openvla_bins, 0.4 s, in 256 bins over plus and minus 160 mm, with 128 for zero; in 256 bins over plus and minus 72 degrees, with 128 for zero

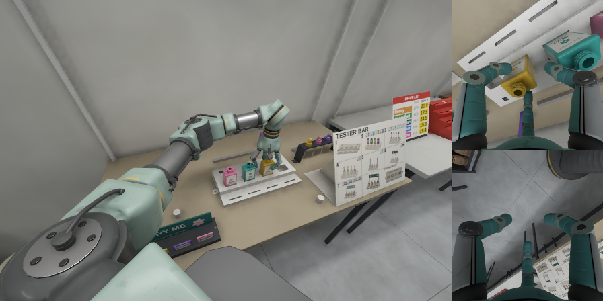R 552 269 83, 0 78 63, -48 -55 68, 58, tips 0 -37 146, 32 19 146, -32 19 147. L 169 55 702, -1 77 63, -95 20 -26, 59, tips 0 39 147, 32 -18 146, -33 -18 147. Base. Head 36 39. Camera 1413, 0 -78 -63

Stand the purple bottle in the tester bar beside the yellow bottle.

128 128 128 128 128 128 104 128 128 128 128 128 128 128 128 128 127 77 86 128 131 130 104 128 126 127 128 128 128 128 128 128 128 128 128 128 128
